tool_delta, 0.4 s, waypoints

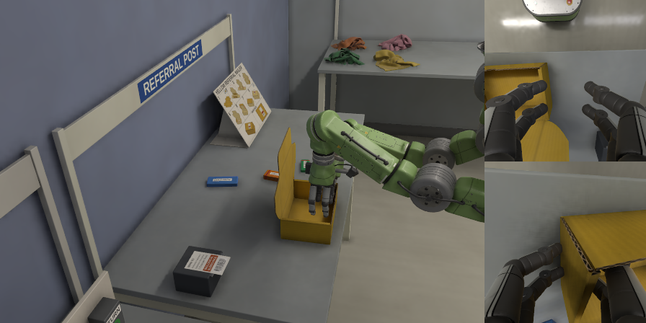R 238 938 1391, -36 92 -16, -21 -24 -95, 7, tips 19 -10 145, 18 13 143, -18 13 144, -18 -8 144. L 188 771 1090, 0 100 0, -34 0 -94, 49, tips 18 33 147, 18 -32 147, -18 -33 147, -18 33 147. Base. Camera 1763, -3 49 87, 100 6 0

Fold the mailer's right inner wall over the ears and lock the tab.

R497499497500500500501t500499500i500501500m500501500r500499500 L500500501500500500501t500500500i500500500m500500500r500500500 B500500500
